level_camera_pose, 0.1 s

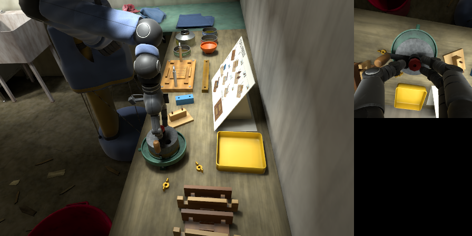R -121 629 645, 1 100 0, 3 0 100, 36, tips 0 -29 177, 15 29 178, -15 29 178. Base. Camera 796, -6 67 74, 100 9 0
R470657411501600500503500600036t500500500i500500500m500500500 B500500500

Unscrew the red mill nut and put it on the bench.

R470657411500600499544501590035t500501499
